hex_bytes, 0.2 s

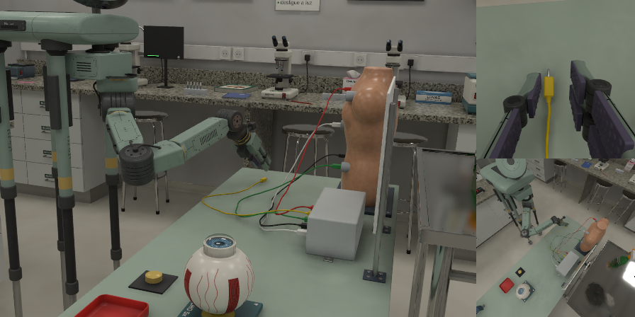R 96 471 1758, 47 71 51, 82 -16 -55, 29. Base. Camera 1294, 1 25 97, 100 -3 0

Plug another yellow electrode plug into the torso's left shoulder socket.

7B07BA7FF8148027F4C1D800800800
